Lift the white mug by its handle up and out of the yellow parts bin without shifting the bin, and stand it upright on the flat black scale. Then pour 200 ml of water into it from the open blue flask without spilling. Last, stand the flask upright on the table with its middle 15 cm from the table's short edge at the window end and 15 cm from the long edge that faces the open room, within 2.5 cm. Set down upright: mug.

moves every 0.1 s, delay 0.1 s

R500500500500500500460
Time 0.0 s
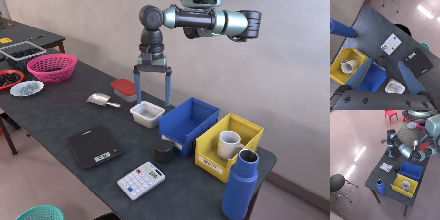C535 R490609412501599486402504520080e561557442

R506502501500498500460
R515506502501494501463
R527510503501490501500
R538514504501486501500e531507515
R545517505502484501500e536508520
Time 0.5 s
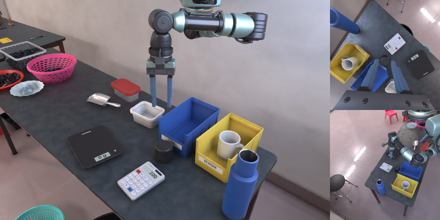C535 R499612413501599487400503509036e567559445

R547518506503483501500e537510523
R548519507503482501500e536511526
R548519507502482501500e534510529
R548519506502482501500
R549518506502482501500
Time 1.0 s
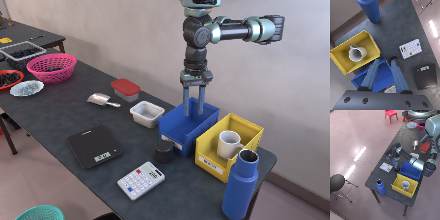C535 R525622416502600492403500476036e587564458

R549518506502482501500
R548518506502482501500e522510532
R548519506502482501500e518508531
R548519506502483501500e515509530
R548519506502482501500e514510531
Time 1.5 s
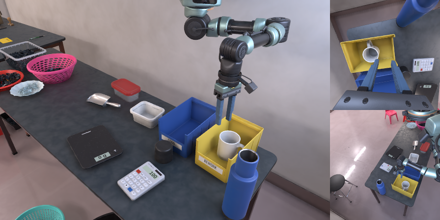C535 R552633419502600496417499444036e601571476

R548518505502482501500e511509528
R541522505502485501500
R531528504502489501500
R518527502501493500500
R508521500
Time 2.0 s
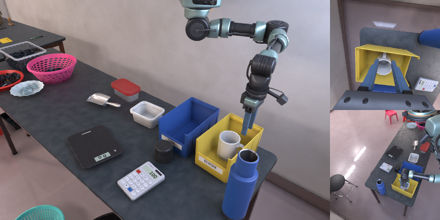C535 R574646421499600500435500424036e606578489

R502512500
R500504500
hold
hold
R498511499500501500500
R497524498500503500500
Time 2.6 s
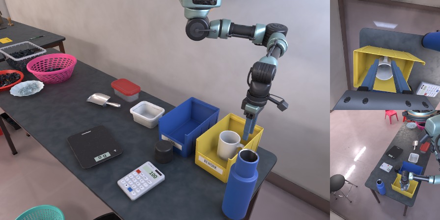C535 R575650422500600500436500423036e606581490

R498535498e497515495
R499541499e497517497
R500537500
R500529500
R500522500
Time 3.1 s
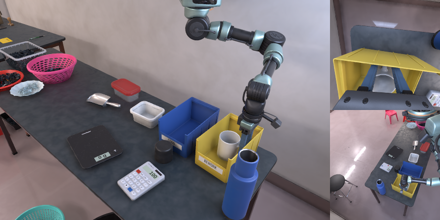C535 R574668421500600500434500425036e605589488

R500516500
R500508500
hold
R500500500
R500500500500501500464
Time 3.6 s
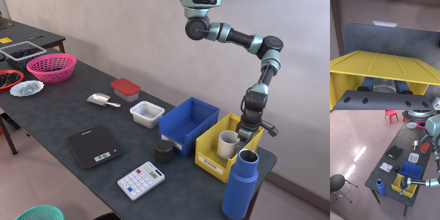C535 R574675421500600500434500425036e604593487

hold
R500500500500500500500
hold
hold
hold
R496492504
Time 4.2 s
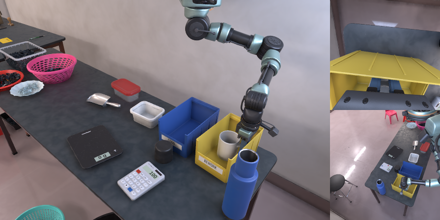C535 R574675421500600500434500425014e604593487

R493483507
R495470506
R498459503
R499451501e504474502
R499446501e503470501
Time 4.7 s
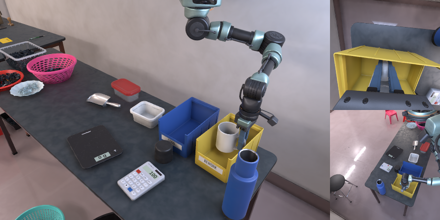C535 R572663423500600500434500425014e606588490

R495446501e502471500
R488449501500502501500
R473461501500505500500
R458475502501507500500e492486477
R449487502501508500500e489491470
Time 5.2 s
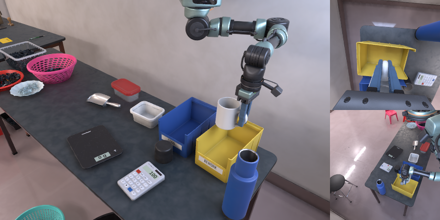C535 R566636424500600499431500428014e606574488

R447494502500509501500e487494469
R446498503500509501500
R445499503501509501500
R445498503501509501500
R446498503500509501500e471497462
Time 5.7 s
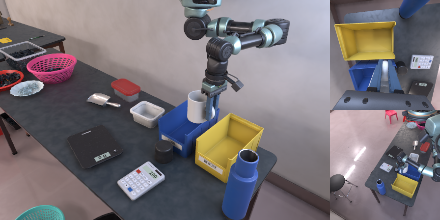C535 R537633425501600500420500440014e597571469

R446499503500509501500e469495464
R446500503500509501500e464499464
R445502503501509501500e462501466
R445504503501509501500e457501468
R446506503500509501500e456504472
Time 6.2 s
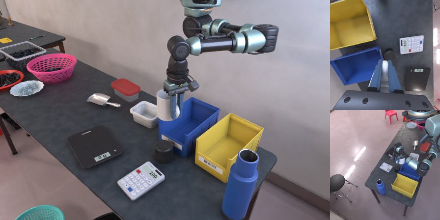C535 R507633427500600500411500455014e578570449

R447508503500509501500e455505476
R447510503500509500500e451505479
R447511503500509500500e451506483
R447512503500509501500e450509487
R448514503501509501500e451510492
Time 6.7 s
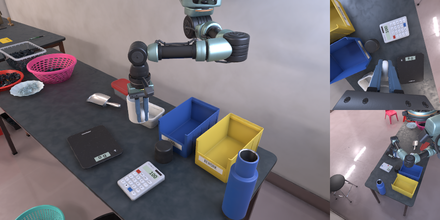C535 R477639429501600500404501471014e551572436

R448515503501509501500e450511495
R448514502500509501500e450511499
R448514502500509501500e450507503
R449516503500508501500
R449516502500508501500
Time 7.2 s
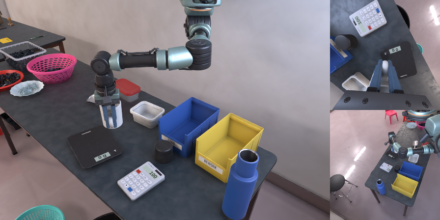C535 R448647431501600500401501488014e523578435

R452519502500508501500
R462525502500507501500
R474531501500505501500e471514514
R487527500
R496518499
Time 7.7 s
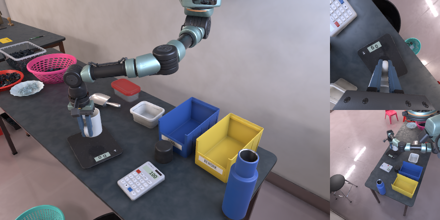C535 R425660432500600500400500500014e499585443

R500508499
hold
hold
R501499500501500500500
hold
R500504500
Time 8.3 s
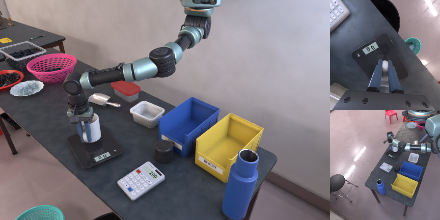C535 R424666432500600500400500501014e498588444

R500511500
R500514500
R500511500
R500507501500500500522
R500503500
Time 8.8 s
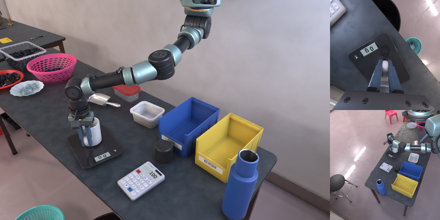C535 R424671432500600500400500501014e497591445

hold
hold
hold
hold
R501490500
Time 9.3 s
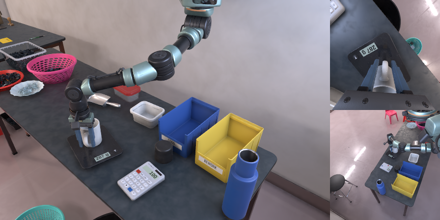C535 R424672432500600500400500501036e497592445

R501478500
R502465499e505481494
R506458499499500500540e508476492
R519460494495500500540e522474486
R534469488491500499536
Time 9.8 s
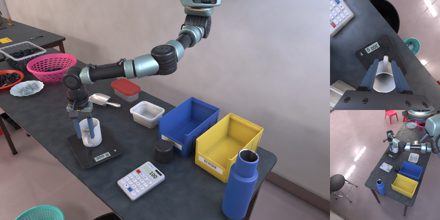C535 R425658432500600499400500501045e500584443

R545480485489499499500
R548487484488499500500
R551493483488499499500e547486491
R551493483488499499500e546484495
R550493483487499499500e544483499
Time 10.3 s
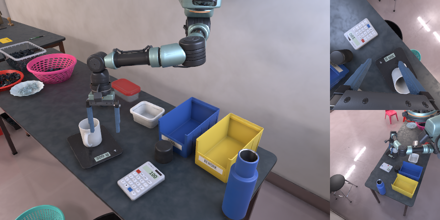C535 R449647424500598478400500500080e523574435

R550493483487499499500e544485502
R551493484488499499500e545487505
R551492484489499499500e545488508
R550493484490499499500e545487512
R550493484491499499500
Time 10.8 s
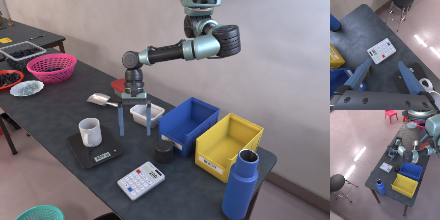C535 R477643414501590456400500498080e549566436

R551492484491499499500
R550492484492499500500
R550493485493499500500
R550492485494499499500e540488530
R551492485494499499500e537488533
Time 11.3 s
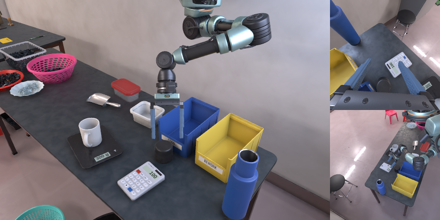C535 R505639405502581442400499496080e574561448

R551493485495499499500e536489536
R550493485495499499500
R550493485495499500500
R551493486496499500500
R550493485496499499500e526509538
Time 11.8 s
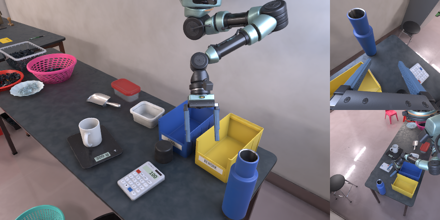C535 R532635397503575434400500495080e593556468

R544497483496499499500
R535503482496499500500
R521507484
R508509488
R501506493
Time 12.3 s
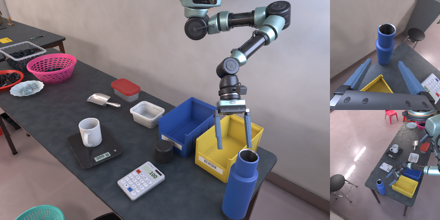C535 R553635388505571430400500493080e601560480

hold
hold
hold
R500506493
R501513484
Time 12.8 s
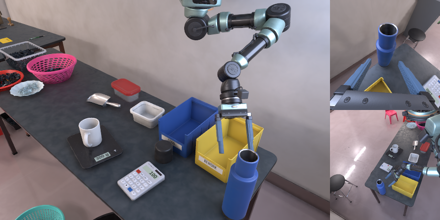C535 R554636386505571430400500493080e601561479

R502520477
R502524473
R502526472
R502526474
R502523477
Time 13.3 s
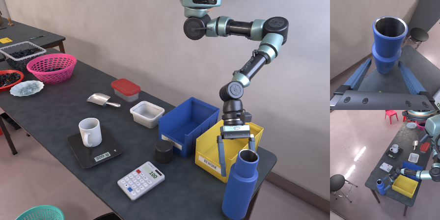C535 R554649372505571430400500493080e597571469

R502519481
R501514485
R500511489
R501506495
R501502499
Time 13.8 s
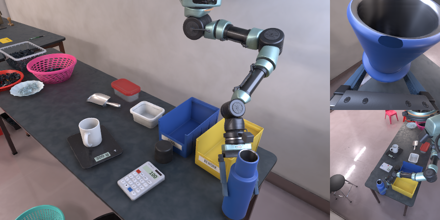C535 R555657363505571430400500493080e593578463

hold
R499499500500500500460
R499499500500500500460
R500500500500500500460
R500500500500500500490
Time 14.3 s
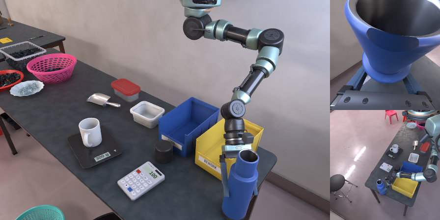C535 R555657363505571430400500493074e593579462

R500499500500500500490
R500493500500500500490
R500486500
R500476499
R500471501
R500474501
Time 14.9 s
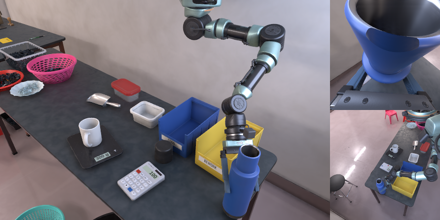C535 R555651363505571430400500493074e593575463

R500481500
R501489500
R500495500
hold
hold
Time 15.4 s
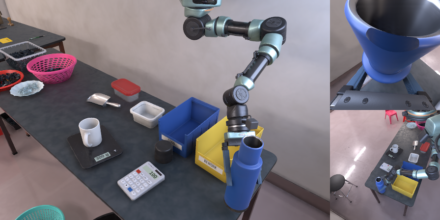C535 R555645363505571430400500493074e593569464

R490498506499503498500
R478497513499506496500
R466498520499509494500
R458497523499511492500
R453498526499512492500
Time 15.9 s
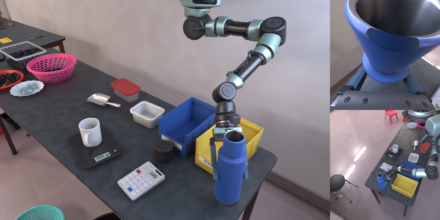C535 R544645370503570428400508504074e593569463

R452498527498512491500
R452499528498512491500
R452499527499512491500
R452499527499512491500
R451498527499513491500
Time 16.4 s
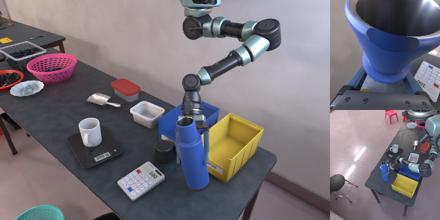C535 R518645384498567426407525525074e585568455

R451498527499513491500
R452498527498512491500
R452499528498512492500
R452499528499512492500
R452499528499513491500
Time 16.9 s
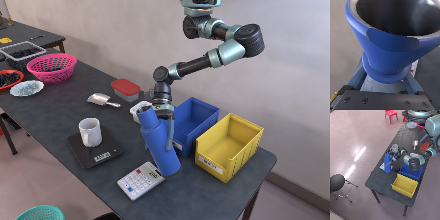C535 R491645399492566425420541545074e566569442

R452499527499513491500
R452499527498512491500
R452500527498512491500
R453501527498512490500
R456503525496512488500
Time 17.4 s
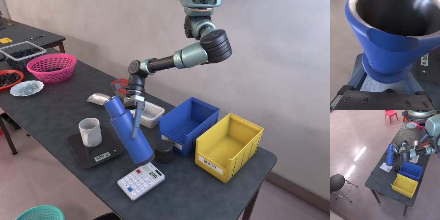C535 R465645414486566426441555560074e539571435

R467506520494509486500
R480510513492505485500
R490511506490502486500
R497512503490501487500
R500509501492500489500
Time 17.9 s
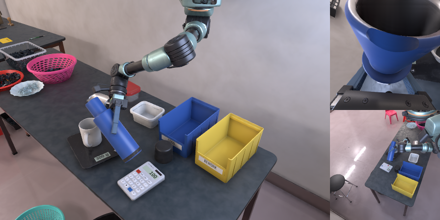C535 R452651422494558419465575556074e511575438

R500505501494500492500
R500501501497500496500
R500499501499500498500
hold
hold
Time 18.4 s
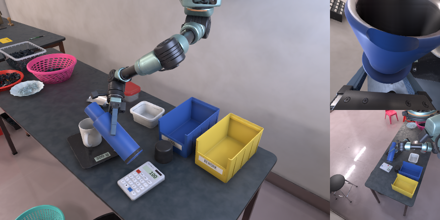C535 R451654422500553415473582551074e503579440

R502502499496500496500
R504505498493500492500
R505507498492500489500
R504506497491500487500
R504501498491500488500
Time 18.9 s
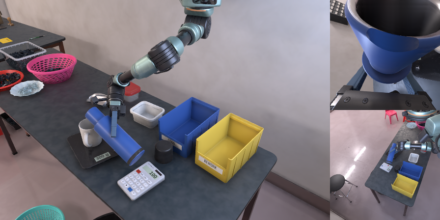C535 R453657421506544410484589542074e499582443

R503495499492500490500
R502491499494500491500
R501491500495500492500
R500491500495500494500
R500493500496500495500
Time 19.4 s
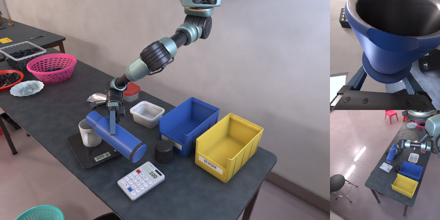C535 R454654420512531406500595531074e492584447

R501494501497500496500
R501495501
R500496500498500499500
hold
R500498500499500499500
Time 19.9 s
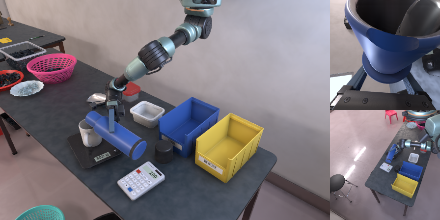C535 R454652420513526404504596527074e490584448

hold
hold
hold
hold
hold
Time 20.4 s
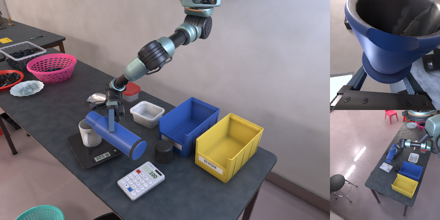C535 R454652420513526404504596527074e490584449

R500498501499500499500
R500497501499500498500
R500497501499500497500
R500496500498500498500
R500496500498500498500
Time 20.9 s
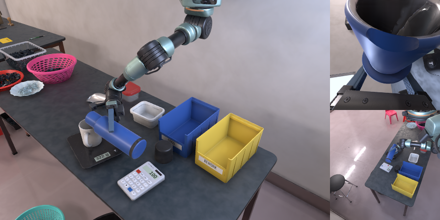C535 R454652421514525404507596526074e489584449

R500496500498500498500
hold
R501497501499500498500
R501496501498500498500
R500496501498500498500
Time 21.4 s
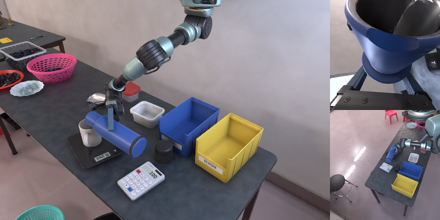C535 R454651421515522404509597524074e488584450

R499496500499500498500
R500497500499500498500
hold
R500498501
hold
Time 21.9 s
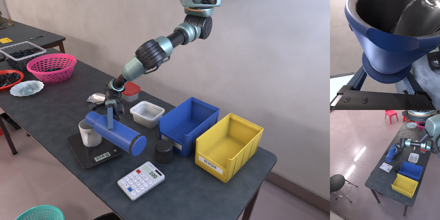C535 R454650420515520403512597522074e488584450

hold
hold
hold
hold
hold
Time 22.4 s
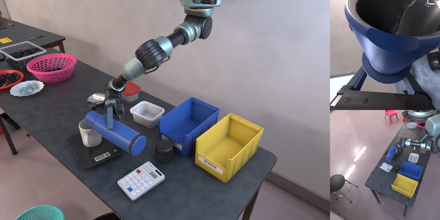C535 R454650421515520403512597522074e488584450

hold
hold
hold
R500498500499500499500e497498502
R500497500e494497504
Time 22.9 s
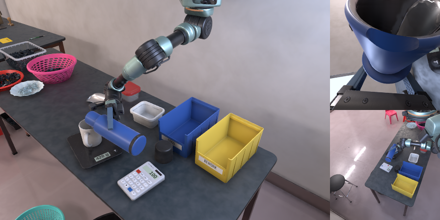C535 R454649421515520403512597522073e487584451

R500497501498500498500e496497503
R500497501e496498503
hold
hold
hold
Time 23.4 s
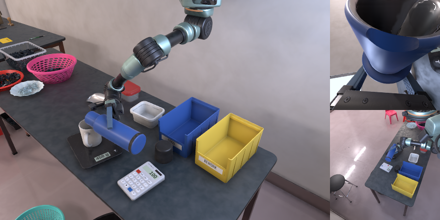C535 R454649421515518403514597520073e486583452

hold
hold
hold
hold
hold
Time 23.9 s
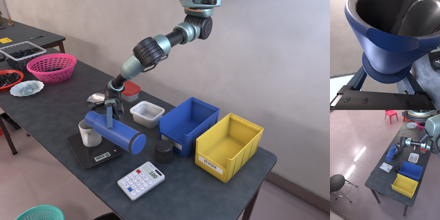C535 R454649421515518403514597520073e486583452

hold
R501507500504500506500
R501514500509500512500
R501517500510500514500
R499515501510500514500
